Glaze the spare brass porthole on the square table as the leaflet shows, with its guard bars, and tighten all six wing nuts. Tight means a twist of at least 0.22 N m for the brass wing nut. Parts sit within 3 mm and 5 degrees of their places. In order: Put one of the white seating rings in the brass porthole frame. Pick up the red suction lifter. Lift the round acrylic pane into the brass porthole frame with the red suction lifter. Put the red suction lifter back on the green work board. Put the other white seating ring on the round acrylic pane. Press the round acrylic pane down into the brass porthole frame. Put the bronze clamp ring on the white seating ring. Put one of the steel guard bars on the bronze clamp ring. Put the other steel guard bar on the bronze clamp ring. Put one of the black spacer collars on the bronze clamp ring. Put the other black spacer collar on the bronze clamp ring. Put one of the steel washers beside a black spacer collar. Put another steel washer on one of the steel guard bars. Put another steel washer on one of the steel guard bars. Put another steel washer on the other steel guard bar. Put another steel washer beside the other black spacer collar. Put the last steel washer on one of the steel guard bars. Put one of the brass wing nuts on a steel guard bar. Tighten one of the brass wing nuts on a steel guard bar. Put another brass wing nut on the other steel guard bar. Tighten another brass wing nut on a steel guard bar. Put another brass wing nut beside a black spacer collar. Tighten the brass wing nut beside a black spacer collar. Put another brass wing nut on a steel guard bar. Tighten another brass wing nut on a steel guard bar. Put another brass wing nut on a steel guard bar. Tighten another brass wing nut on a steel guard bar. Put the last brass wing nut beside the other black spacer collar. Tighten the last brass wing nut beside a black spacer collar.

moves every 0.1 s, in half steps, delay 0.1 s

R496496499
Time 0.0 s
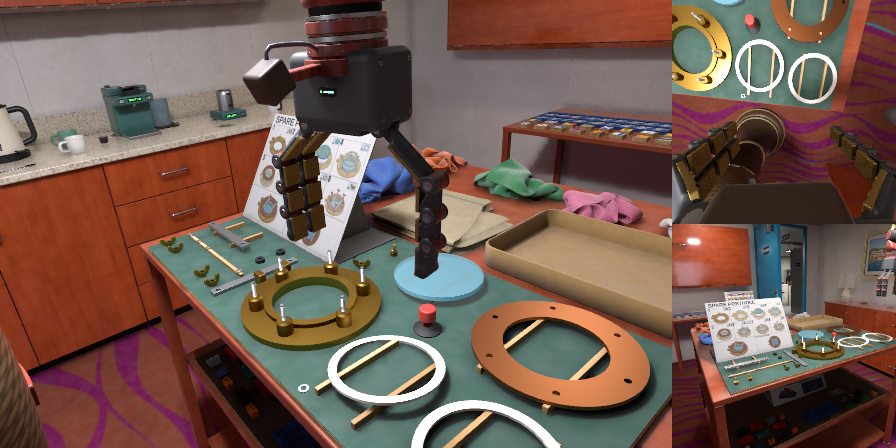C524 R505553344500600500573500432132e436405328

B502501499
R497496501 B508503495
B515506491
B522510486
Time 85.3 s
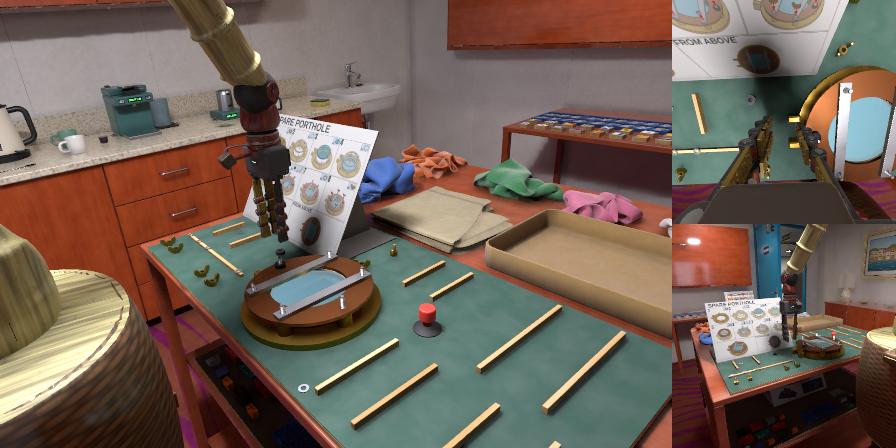C524 R462599468500600499562499421036e428450405

R486530571
R490530555
R493524535
R495516518
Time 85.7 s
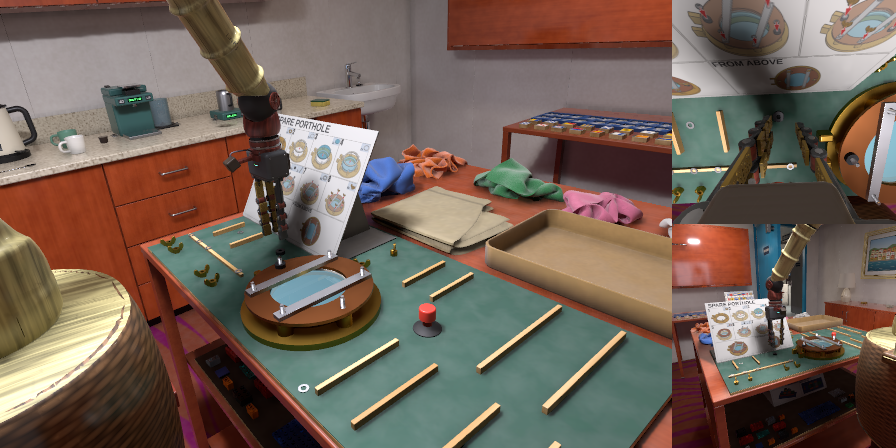C524 R460606484500600499562499421036e429460419

R497508505
hold
hold
hold
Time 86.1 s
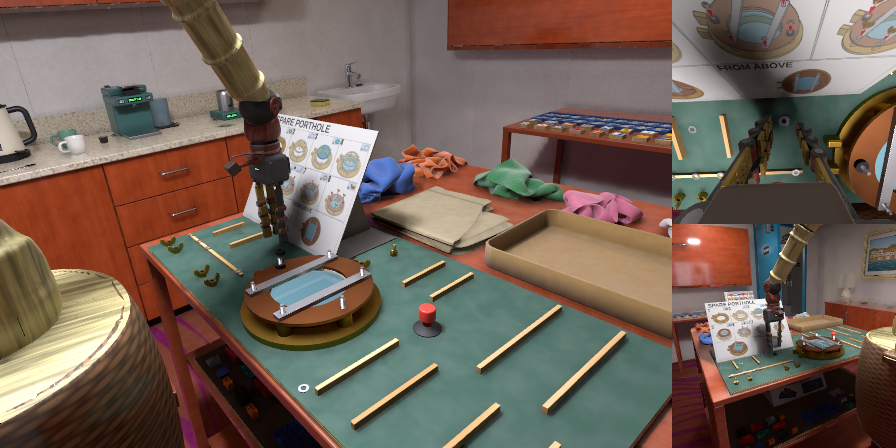C524 R459607485500600500562500421036e429461420

R499508497
R499520497
R499534497
R501538498501500498464
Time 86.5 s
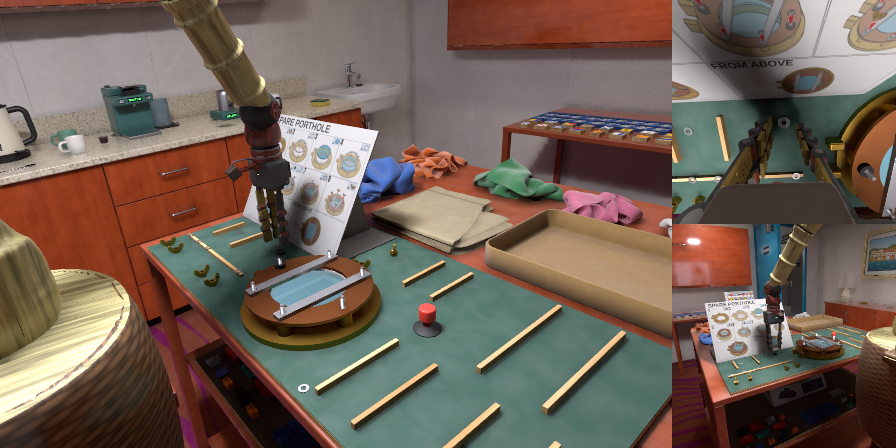C524 R459612485500600500562500421036e430464422

R500530496
R501516498
hold
hold
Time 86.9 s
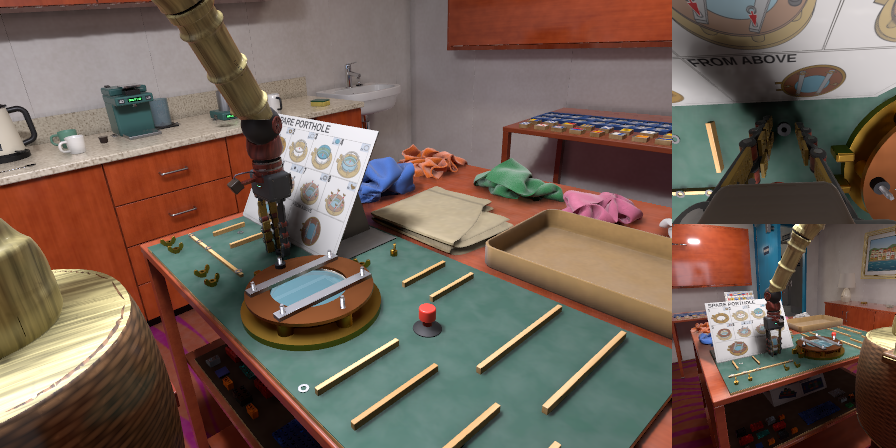C524 R460617485501600500562499421032e431466423

R499496497
hold
hold
hold
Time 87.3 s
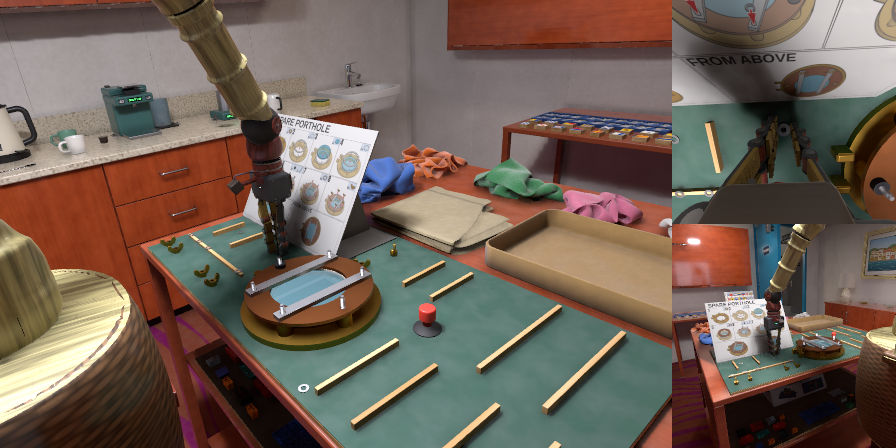C524 R459617485501600500562499421019e431467424

R501486494
R504474488
R511454474
R520442456
